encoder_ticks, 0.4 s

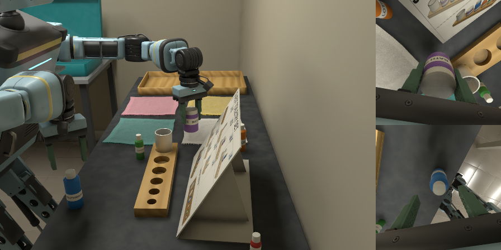R joints 122 52 -101 144 -90 83 -39, 306 -193 148, -1 -1 -100, -76 -65 1, 72. L joints 109 22 -84 71 84 -92 -2, 604 138 145, 1 -1 -100, -77 -64 0, 49. Torso joints 431. Base. Camera 745 -1011 624, -12 91 -40, 99 12 -2
3442,2642,896,3682,1023,2998,1599,72,3289,2300,1095,2855,3005,1004,2026,49,431,0,0,2048

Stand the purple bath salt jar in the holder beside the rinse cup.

3440,2642,895,3682,1021,2997,1599,72,3298,2267,1091,2947,3016,992,2150,45,432,0,0,2048
